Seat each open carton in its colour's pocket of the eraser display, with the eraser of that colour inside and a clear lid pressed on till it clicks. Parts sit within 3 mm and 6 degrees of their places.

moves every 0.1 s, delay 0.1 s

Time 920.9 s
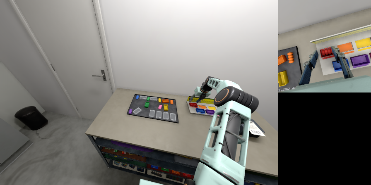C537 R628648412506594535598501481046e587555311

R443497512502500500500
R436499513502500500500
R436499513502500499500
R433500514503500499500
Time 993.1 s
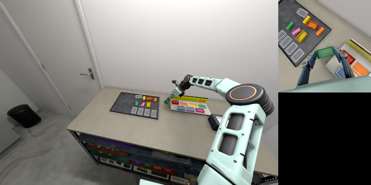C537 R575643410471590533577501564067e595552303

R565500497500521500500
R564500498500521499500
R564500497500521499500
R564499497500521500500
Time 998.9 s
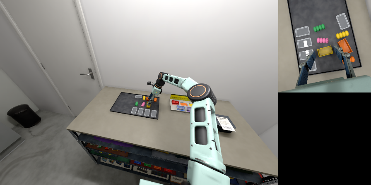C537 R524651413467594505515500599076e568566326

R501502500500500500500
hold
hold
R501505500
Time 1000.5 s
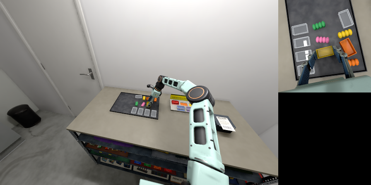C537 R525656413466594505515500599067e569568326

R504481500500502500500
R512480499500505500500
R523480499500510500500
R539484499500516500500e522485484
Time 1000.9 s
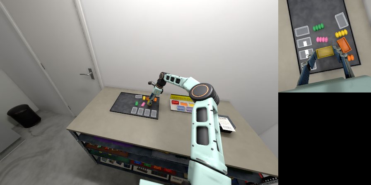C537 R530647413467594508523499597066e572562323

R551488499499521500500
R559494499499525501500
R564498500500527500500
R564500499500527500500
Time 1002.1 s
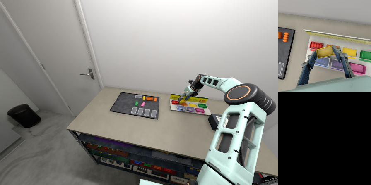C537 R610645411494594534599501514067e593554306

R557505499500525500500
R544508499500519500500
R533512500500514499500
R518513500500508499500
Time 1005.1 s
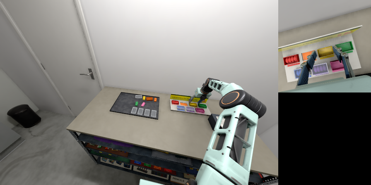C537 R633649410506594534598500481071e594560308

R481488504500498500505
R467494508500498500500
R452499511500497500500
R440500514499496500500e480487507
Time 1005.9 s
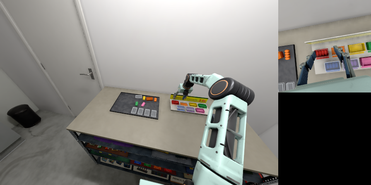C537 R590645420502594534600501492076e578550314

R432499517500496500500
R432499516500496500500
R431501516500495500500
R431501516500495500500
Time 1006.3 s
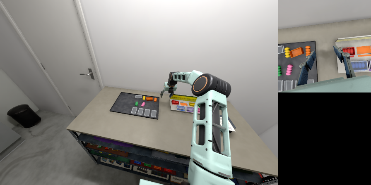C537 R560645428501594534600500498076e563550321

R435503515500496501500
R440507514500496501500e473516514
R451510512501496500500e478516512
R462512509501497500500
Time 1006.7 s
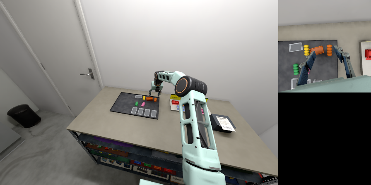C537 R534648433498594534600500504076e550556327

R478511505
R491508503
R498505501
hold
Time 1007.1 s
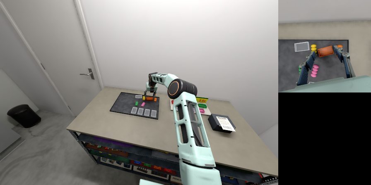C537 R528652435498594534600500505076e547560329

hold
hold
hold
R501505499500499500497
R502510499
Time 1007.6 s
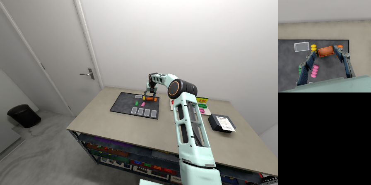C537 R528652435498594534600500506074e547560329

R501513499
R500510500
R500507500
R500504500499500500494
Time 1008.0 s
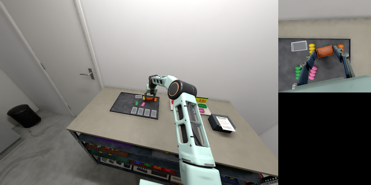C537 R528657435498594534600500506073e547561329

hold
R500500500500500500500
hold
hold
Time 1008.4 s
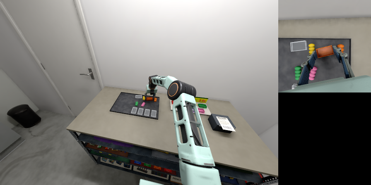C537 R528657435498594534600500506067e547562330

R500496500
R500492500
R501485499
R504481499
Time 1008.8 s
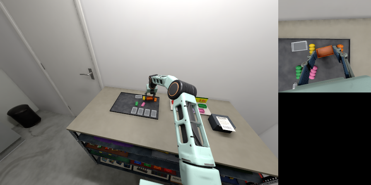C537 R529654434498594534600500506067e547560329

R513479497500501500500
R525480494500503500500
R540484490500504500500
R553489487500504500500
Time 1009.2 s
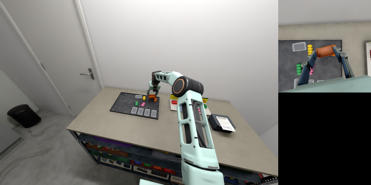C537 R539645432499594534600500503067e553553325

R562495486499505500500
R567498485499506500500
R567500483500506500500
R567500483500506500500e534497485
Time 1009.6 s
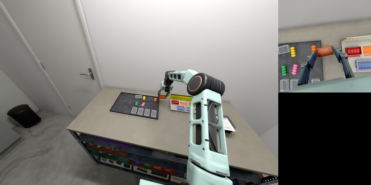C537 R567644425502594534600500495067e566548318

R569500483500506500500
R568501485500506500500
R563502485500505500500
R559506486499505500500
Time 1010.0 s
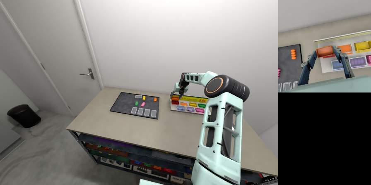C537 R596644418504594534599501486067e580549312

R548509489499505500500
R535512492
R520513495500502499500
R509512498
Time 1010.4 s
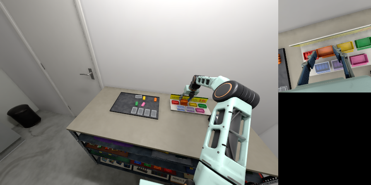C537 R612649414506594533598501481067e586554311

R501510500
R500507500
R500503500
hold
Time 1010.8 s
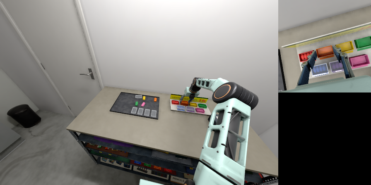C537 R612652414506594533598500481067e586555312

hold
R500502499
R499505499
R500507499
R500507500
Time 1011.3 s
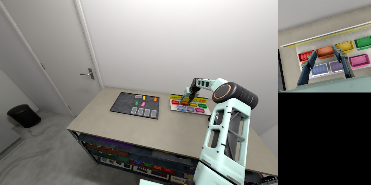C537 R612654414506594533598500481067e586555312

R500504500
hold
hold
R500500500500500500504
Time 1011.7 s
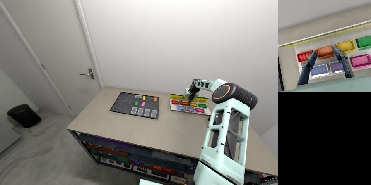C537 R612655414506594533598500481067e586556312

hold
hold
R500496500
R500491500
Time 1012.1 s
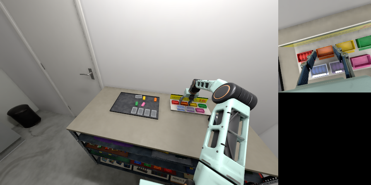C537 R612654414506594533598500481071e586555312

R500485500
R499481500
R495482501
R489486503500500500466
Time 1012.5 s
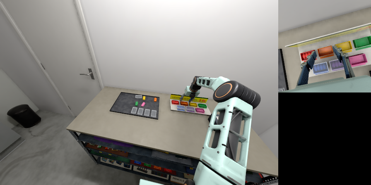C537 R612647414506594533598500481071e585552311

R476491506
R463496509
R450499513e479494509
R442500515500501500500
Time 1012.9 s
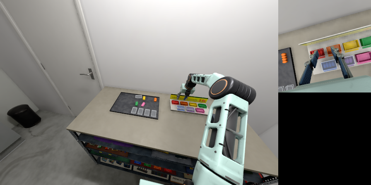C537 R597645418506594533598500481039e578549313

R437500517
R437500516
R438501516
R438502516501501500500
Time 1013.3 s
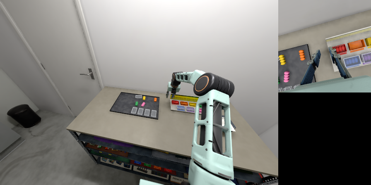C537 R570645425507594533598500480037e564548319

R441506515
R448509513
R460512510
R472512508
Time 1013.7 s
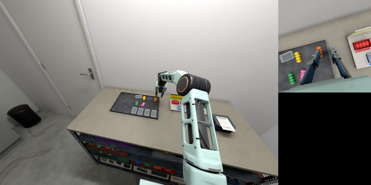C537 R547648431507594533598500479037e551552325

R486510504
R495507501
R500503500
hold
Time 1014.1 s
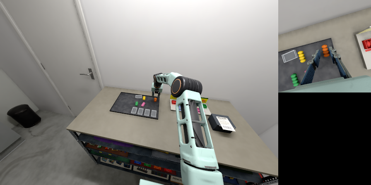C537 R544652432507594534598500479037e548555326

hold
R500508501
R500515501
R500518501499501500500
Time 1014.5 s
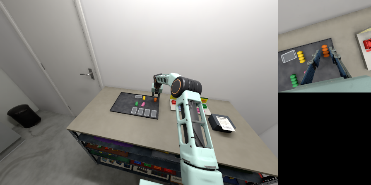C537 R544655432507594534598500479037e549556327

R500514500
R500510500500500500500
R501505500500500500485
R501502500500500500500
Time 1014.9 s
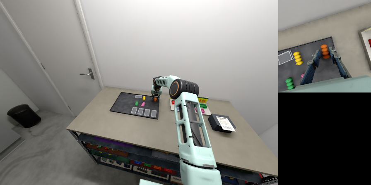C537 R544659432507594533598500478036e548559328

hold
hold
hold
R500499499
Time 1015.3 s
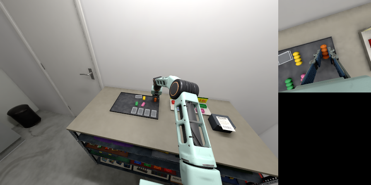C537 R544659432507594533598500478026e548559328

R500498499
R500495500
R500493500500502500500
R497493498500508500500
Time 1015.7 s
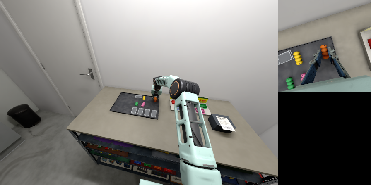C537 R544658432508594533597500477026e548558328

R494494496500514500500e489495499
R491496493500521500500
R490498491500526500500
R490501492500525500500
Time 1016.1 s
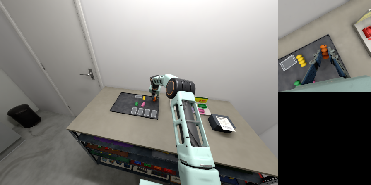C537 R541656429516594530587500450026e540556328

R492503494500520500500
R496505496500512500500
R499505498500505500500
R500504500
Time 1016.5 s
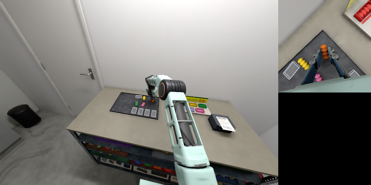C537 R539658427522594526575500434026e535558328

R500503500
R499503500
R500504500
R500504500
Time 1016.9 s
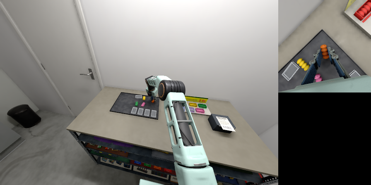C537 R538659427522594526575500434026e535559329

hold
hold
hold
R500501500500500500511
hold
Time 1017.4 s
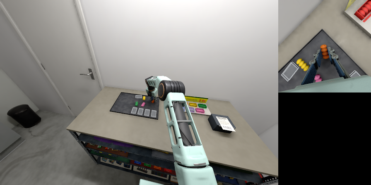C537 R538660427522594526575500434026e535559329

R500500500
hold
R500499500
R500495500
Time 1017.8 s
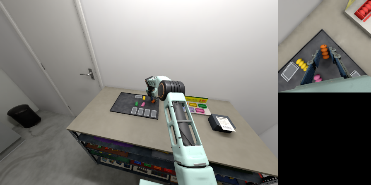C537 R538660427522594526575500434037e535559329

R500489500
R500482500
R500478500
R500479500500498500500
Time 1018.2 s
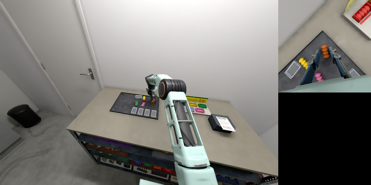C537 R538653427522594526575501434037e535556327

R500483500499494500531
R500489501500487500500
R501496501500480500500
R502499501500473500500
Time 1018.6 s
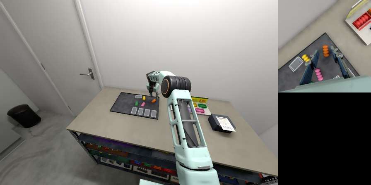C537 R538648427517594529586500449061e539551325

R501500502500468500500
R501500502500467500500
R501500501500466500500
R501500501500465500500
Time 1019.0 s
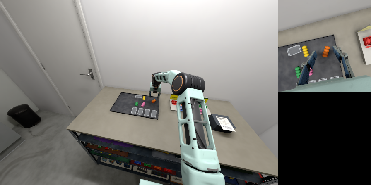C537 R539648428502594534600500495068e551550323

R501500501500464500500
R501500501500465500500e533519501
R501502501500466501500
R502504501500468501500
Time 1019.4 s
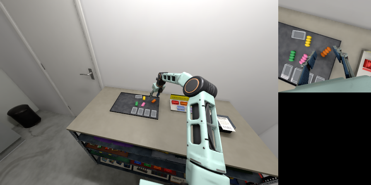C537 R539648428484594530589500546068e564557324

R501506500500471500500
R500507500501477500500
R500507500501485500500
R500506500500492500500
